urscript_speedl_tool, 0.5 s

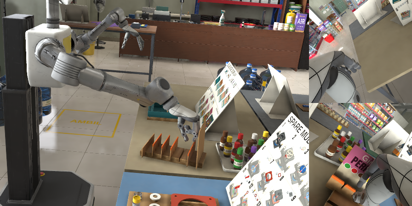R 184 564 1273, 16 99 -5, 94 -17 -29, 4, tips 16 36 134, 17 65 136, 7 47 80, -11 43 71. L -117 408 2308, 0 100 0, -100 0 -5, 104, tips 9 10 133, 25 -112 135, 7 -113 135, -11 -113 131. Base. Camera 655, 2 32 95, 100 -7 0

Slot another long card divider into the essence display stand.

speedl(in_tool([0.001, 0.007, 0.050, 0.00, 0.00, 0.00]), a=5) # right
rq_move(255) # right
set_thumb([0.000, 0.008, 0.000]) # right
set_index([0.000, -0.012, 0.001]) # right
set_middle([0.000, 0.000, 0.000]) # right
set_ring([0.000, 0.000, 0.000]) # right
speedl(in_tool([0.000, 0.000, 0.000, 0.00, 0.00, 0.00]), a=5) # left
rq_move(0) # left
set_thumb([0.000, 0.000, 0.000]) # left
set_index([0.000, 0.000, 0.000]) # left
set_middle([0.000, 0.000, 0.000]) # left
set_ring([0.000, 0.000, 0.000]) # left
set_base([0.000, 0.000, 0.000])
